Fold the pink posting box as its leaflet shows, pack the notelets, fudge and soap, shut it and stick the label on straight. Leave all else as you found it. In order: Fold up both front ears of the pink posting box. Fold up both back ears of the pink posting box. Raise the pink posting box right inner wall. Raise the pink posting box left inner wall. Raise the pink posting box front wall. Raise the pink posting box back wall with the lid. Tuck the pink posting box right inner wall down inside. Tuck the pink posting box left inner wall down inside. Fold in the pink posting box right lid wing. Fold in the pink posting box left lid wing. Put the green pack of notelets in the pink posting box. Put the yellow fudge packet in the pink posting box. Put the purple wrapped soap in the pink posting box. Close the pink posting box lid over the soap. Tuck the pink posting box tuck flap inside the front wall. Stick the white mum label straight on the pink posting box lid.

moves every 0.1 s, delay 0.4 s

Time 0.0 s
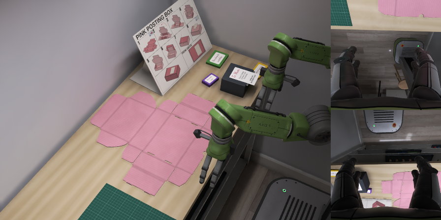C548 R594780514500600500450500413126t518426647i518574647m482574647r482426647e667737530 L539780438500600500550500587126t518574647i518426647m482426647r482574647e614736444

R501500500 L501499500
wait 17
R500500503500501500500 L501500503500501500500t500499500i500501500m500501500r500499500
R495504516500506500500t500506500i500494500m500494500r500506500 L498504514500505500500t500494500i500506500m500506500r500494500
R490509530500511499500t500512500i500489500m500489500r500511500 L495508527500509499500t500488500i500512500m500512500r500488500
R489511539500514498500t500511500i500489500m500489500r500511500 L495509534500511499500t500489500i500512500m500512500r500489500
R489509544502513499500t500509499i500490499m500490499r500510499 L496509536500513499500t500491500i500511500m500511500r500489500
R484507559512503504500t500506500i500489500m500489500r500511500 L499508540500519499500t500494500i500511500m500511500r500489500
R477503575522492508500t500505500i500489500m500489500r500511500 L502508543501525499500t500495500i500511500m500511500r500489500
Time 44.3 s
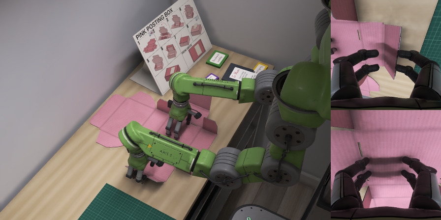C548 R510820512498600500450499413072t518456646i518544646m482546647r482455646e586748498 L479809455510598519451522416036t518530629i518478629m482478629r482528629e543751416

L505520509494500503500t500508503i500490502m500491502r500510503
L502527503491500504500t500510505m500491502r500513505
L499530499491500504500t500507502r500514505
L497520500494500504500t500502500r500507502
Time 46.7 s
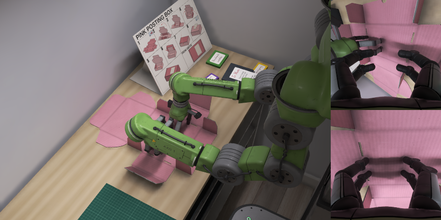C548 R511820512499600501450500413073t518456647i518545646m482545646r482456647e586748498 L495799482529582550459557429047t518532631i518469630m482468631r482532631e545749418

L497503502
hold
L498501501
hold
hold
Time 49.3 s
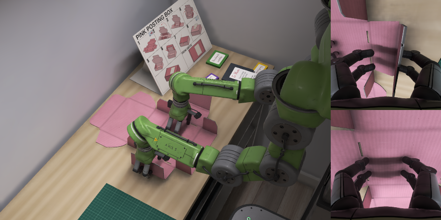C548 R510820512499600500450499413073t518456647i518544646m482545646r482455646e586748498 L484815465510598517451520415048t518533631i518469630m482468631r482533631e545752419

L508486518511500493500t500497499r500498500
L509489519511500493500
L510491520511500493500
L511493521510500494500
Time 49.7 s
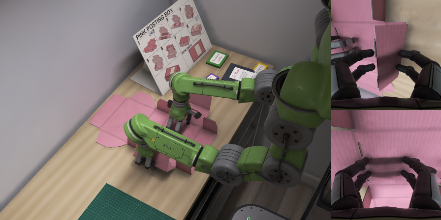C548 R510820512499600500450499413073t518456647i518544647m482545646r482455647e586748498 L487806470518594531453535419048t518533631i518469630m482468631r482532631e545750418

L511497520508500495500t500500501
Rr500506501 L507500514505500496500t500501501m500501499
Lr500500501
Li500502500m500502499
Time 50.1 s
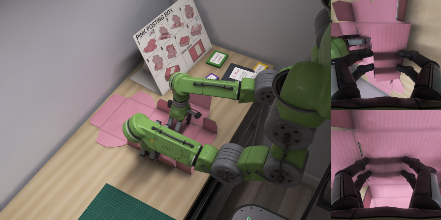C548 R510820512499600500450500413073t518456647i518544647m482545646r482455647e586748498 L491800478525586545457551426047t518530630i518467631m482467631r482531630e544749418

Lt500502501
Rr500505500 L498503499
R503510499 L493499490498500501500i500502499m500502499
R502504499t500501500i500501501m500499500r500503500 L487494479496500502500t500502501r500501501
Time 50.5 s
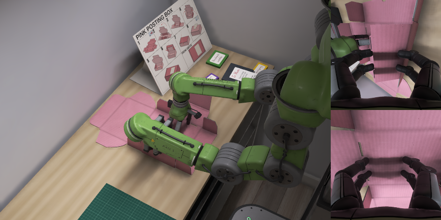C548 R510820512499600500450500413073t518456647i518544647m482545646r482456647e586748498 L494799482528582549459557429047t518530630i518467631m482467631r482531630e545749418

R500499498t500501499i500500499m500499499r500503499 L483490474496501503500r500501502
R499495497t500503496i500498497m500497496r500504496 L484487472495501503500t500499500i500499500m500500501r500501501
R499493498t500503500i500496500m500495500r500504500 L485485472492500504500t500499500
R499494500t500512499i500483499m500483498r500515498 L488483474490500505500r500499499
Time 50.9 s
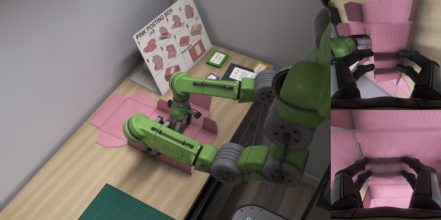C548 R511820512499600500450499413073t518456647i518545647m482545646r482456647e586748498 L492798479527583548459555428047t518532631i518469631m482468630r482531631e545748418

R499497501500500500500t500502497i500498497m500499497r500500497 L492480481488500507500
R498499501t500501493i500500493m500500493r500499493 L497477490487500507500t500498500i500502500m500502500r500498499
R498501502t500498493i500504493m500504493r500496493 L506479498488500507500i500503500m500504499r500497500
R498501502t500503493i500498491m500499494r500500494 L514483502490500506500t500494498i500510497m500510496r500491497
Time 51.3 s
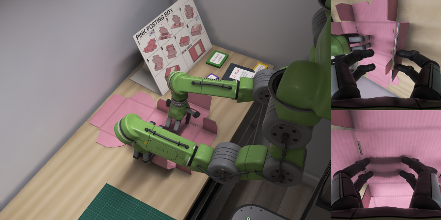C548 R510819512500600500450500414066t518459645i518541646m482540645r482461645e586747497 L485793468523588540456547423047t518532631i518468630m482469631r482532632e543746416

R498500501t500505494m500497493r500503493 L520490501493500504500t500497500i500503501m500503500r500496500
R499500501t500503496i500494493m500496494r500504494 L521494498496500502500t500495499i500505499m500505499r500494498
R499500501t500507496m500496496r500504496 L521497496497501501500t500490497i500512496m500512496r500487495
R498500501t500507497i500494497m500496498r500504498 L520498496497501501500t500497500i500504501m500503501r500496501
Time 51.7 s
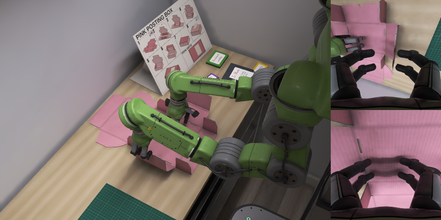C548 R508819512500600500450500414058t518463638i518537639m482536638r482464638e584747498 L484785464514596525452529417044t518530631i518470630m482471630r482530631e544741417

R497500501t500507498i500497499m500496499r500504499 L520499496496500501500t500499501
R498500501t500505500i500495500m500495500r500506500 L520499496496500501500t500500501i500503501m500503501r500498501
R499500501t500505500i500495500m500495500r500505500 L521500496497500502500t500492497i500514494m500514494r500486494
R499501501t500504500i500495500m500493500r500507500 L523502495497500502500t500497501i500504501m500503501r500496501
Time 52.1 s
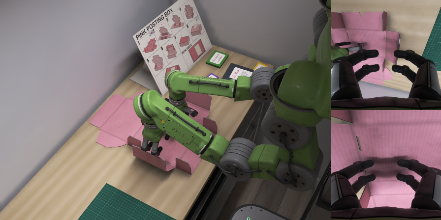C548 R507819513500600500450500414044t518470632i518531631m482531631r482468631e583746498 L493782463510598519451522416024t518521628i518481628m482481627r482519627e551741416

R498500501t500501500i500495500 L525507494496500502500t500499501i500500501m500499502r500501502
R498500501t500503500i500495500m500493500r500505500 L526512494496500501500t500496500i500504500m500503500r500497500
R497500501t500507500i500495500r500505500 L529519492496500502500t500497500i500500501m500501501r500500501
R498500501t500509500i500493500m500495500r500505500e497498501 L531525491495500502500i500502500m500502500r500498500e524516484
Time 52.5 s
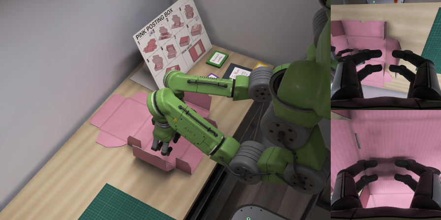C548 R506819513500600500450500414032t518477631i518525631m482526631r482474631e582746498 L501782461507599514451516415014t518517628i518488627m482488627r482512627e558741413

R498500501t500508500i500495500m500495500r500505500e497499501 L533527490495500502500t500493497i500510496m500510496r500490496e512510491
R498500501t500501500i500495500m500495500r500505500 L533528490496500502500t500496501i500503501m500503501r500497501
R498500501t500501500i500495500m500495500r500505500 L534528489496500503500t500497502i500503502m500503502r500497502
R498500500t500502500i500495500m500495500r500505500 L532526490496501503500t500498502i500501503m500502503r500498503
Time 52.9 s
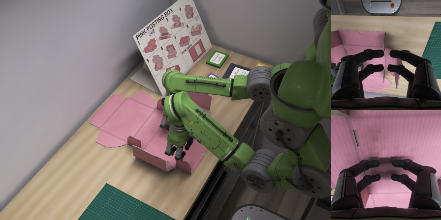C548 R505819514500600500450500414020t518483631i518519631m482519631r482481631e580745499 L512788458504600508450509414010t518514629i518488629m482488629r482512629e567744408

Ri500495500m500495500r500505500 L520516494t500496500i500503501m500504501r500496501
R500499500t500504500i500495500m500495500r500505500 L507506498t500495500
Rt500504500i500495500m500495500r500506500 Lt500499499i500502498m500503498r500497498
Rt500504500i500495500m500495500r500506500 Lt500498498i500505497m500505497r500495497
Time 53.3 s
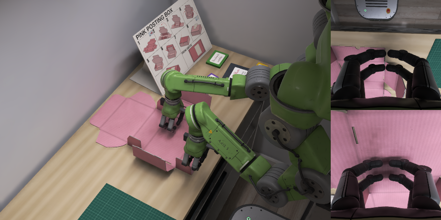C548 R504819514500600500450500414010t518487631i518513631m482513631r482487631e579745499 L525800454500600501450501413002t518510631i518493630m482492630r482508630e577749400

Rt500504500 Lt500498498i500505497
Rt500504497i500493496m500493496r500507496 Lt500498499i500504499
Rt500506495i500490493m500490493r500510493
Rt500502498i500495497m500495497r500505497
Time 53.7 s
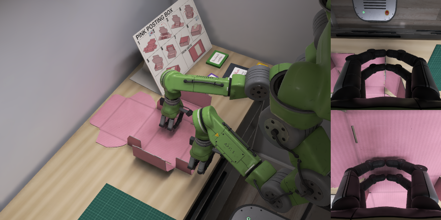C548 R503819514500600500450500414000t518492631i518507631m482507631r482493631e578745499 L528803453500600500450500414000t518507631i518494630m482494631r482506631e580750396

L502499499m500504498r500496498
R501500500t500501499i500497499m500496498r500504498 L503498499i500503498
Rr500503498 Lm500503498
Ri500497498m500497498 L502499500
Lr500497498
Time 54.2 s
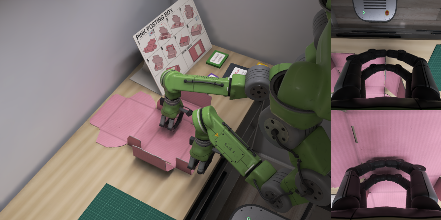C548 R503819514500600500450500414000t518494630i518505630m482506630r482494631e578745499 L528803453500600500450500414000t518508630i518495631m482494631r482506631e580750396

Lt500499499
R501500500e499493500 L501502500e500494500
R501506500e498494501 L500510500i500502498e500497500
R501512500t500501499m500497498r500503498e498496501 L500519500m500503498e500505501
R502516499 L500524500
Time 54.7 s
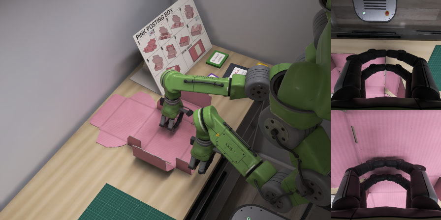C548 R503819514500600500450500414000t518493630i518505630m482506631r482494631e578745499 L529802453500600500449500414000t518508630i518495630m482494631r482506631e580749396

R500514500 L499523501
R501515500i500498498m500498498 L499524501
R503516499t500504497i500493496m500493496r500507496 L499522501m500502498r500498498
R503516499t500511493i500484489m500483489r500517489 L493512505
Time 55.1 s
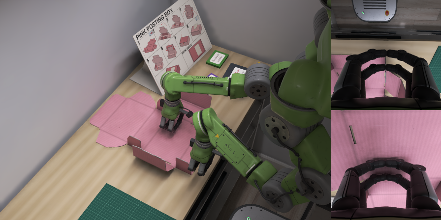C548 R504822514500600500450500414000t518493630i518505630m482506631r482494631e577743499 L529807453500600500449500414000t518508630i518495630m482494631r482506631e580749396

Rt500517489i500476482m500475481r500525481 L485500509
Rt500517489i500476481m500474480r500526480 L482490511
Ri500476482m500474481r500526481 L484485509
L484482510
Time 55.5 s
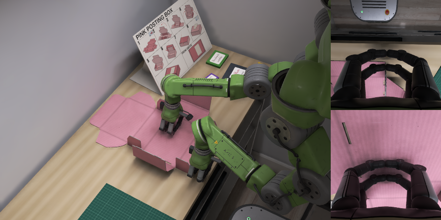C548 R503825514499600501450500414000t518493628i518505628m482506629r482494629e576743500 L529816453500600500449500414000t518508630i518495630m482494630r482506631e580752396

Rt500517490i500475483r500526482 L483483510r500499499
R505515499i500475482r500526481 L481485512m500501499
Rm500475481 L479487513499500499500
L478490514498499497500
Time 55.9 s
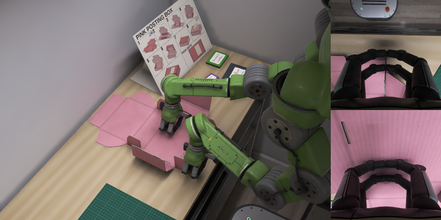C548 R503825514499600500450500414000t518494627i518505627m482505628r482495628e576743500 L523814456500600500449500414000t518508630i518495630m482494629r482506630e576753401

L477493514497499495500m500501500
L476497514496500494500m500501500r500500501
L476500514496500493500m500500501
L477503514495500492500
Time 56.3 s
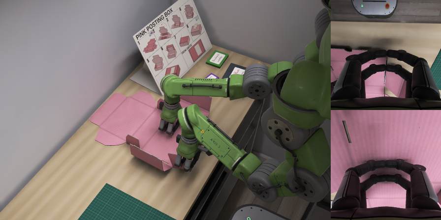C548 R502825514498600500449500414000t518495628i518505628m482505628r482494628e575743500 L516808460500600500449500414000t518508630i518495630m482494629r482506629e570751407

L478506513495500491500
L482508511496500492500m500501499r500500501
L487511508496500494500i500502499
L491512506497500495500
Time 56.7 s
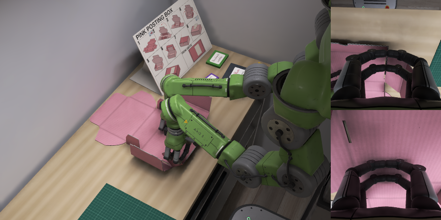C548 R502825514498600500449500414000t518495628i518505628m482505628r482495629e575743500 L508805465508600496450500413000t518508630i518495630m482494628r482506628e559748417

L494513504497500495500
L497511502m500503499
hold
Lt500496497i500507496m500509496r500496501
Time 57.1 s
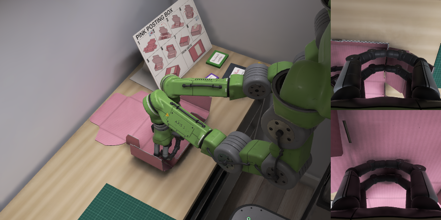C548 R502825514499600500449500414000t518495628i518505628m482505628r482494628e576743500 L500807469518598490450500413000t518508630i518495630m482492630r482505627e547744426

Lt500495497i500508495m500510495r500494500
R506513499 Lt500494497i500509495m500512495r500493500
R506502499 Lt500494497i500509495m500513495r500492500
R507488499i500474481e508503498 Lt500493496i500510494m500514494r500491499e501501499
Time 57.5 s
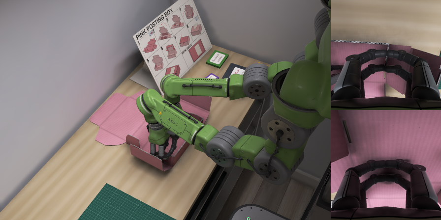C548 R502825514499600500449500414000t518495628i518505628m482505628r482495628e576743500 L498809471522597488450500413000t518508630i518495630m482491629r482505625e543743430

R508471496r500526480 Lt500493496i500511494m500514493r500490498
R510457493500501501500t500517487i500474479m500474479r500526479 Li500512493m500515491r500490497
R518454488500502500500 Lt500492496m500516491r500489496
R523456485500502499500
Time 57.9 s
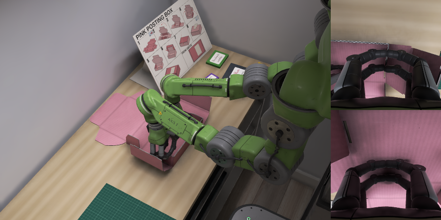C548 R503825514499600500449500414000t518495629i518505629m482505629r482495629e576743500 L498809471522597488450500413000t518507630i518496629m482492630r482504626e543743430

R531469479500502499500
R537484476 Lt500492495m500516491r500488495
R537497477 Li500513492m500517490r500487494
R530506481t500513490i500479484m500479484r500522484 Lt500491494i500514491
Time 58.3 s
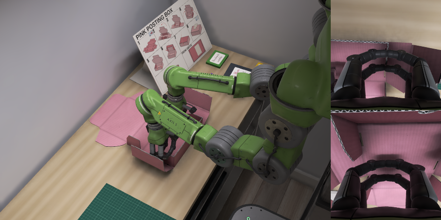C548 R507811512499600500448500414000t518495629i518505630m482505629r482495630e584743497 L498809471522597487450500413000t518507630i518496629m482492631r482504627e543743429

R518519489t500509493i500484489m500484489r500516489 Lm500518489r500486493
R505528496499500499500t500504496i500490493m500490493r500510493 Lt500490494i500515490m500519488r500485492
R499533500498500497500t500500499i500497498m500497498r500504498 Lt500490493i500516489m500519487
R499533501497500496500t500498500i500501499m500500499r500501499 Lt500489493r500484490
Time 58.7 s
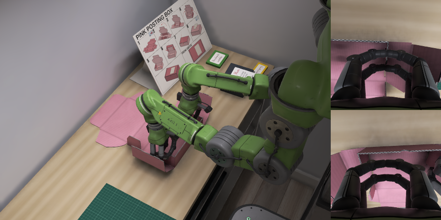C548 R521802503499600501447500415000t518495629i518505630m482505630r482495630e598742493 L498809471522597487450500413000t518506630i518496630m482493631r482504628e543743429

R500529501496500494500m500500499r500501499 Li500517488m500520486r500483490
R501525500496500493500r500501498 Lt500489492i500518487m500521485r500482488
R501519499497500495500 Lt500488492
R501516499t500507495i500490493m500489492r500510492 Li500519486m500522484r500481487
